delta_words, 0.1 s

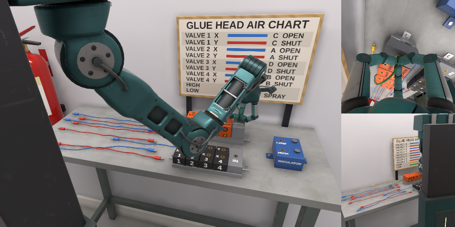R 231 444 740, -8 99 15, -40 11 -91, 8, tips 0 -12 135, 9 5 134, -12 7 135. Base. Camera 534, -3 48 87, 100 5 0

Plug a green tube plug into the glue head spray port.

R left 1 down 1 away 1 tipaway 0 close 8t500499500i500500499m500500499 B500500500
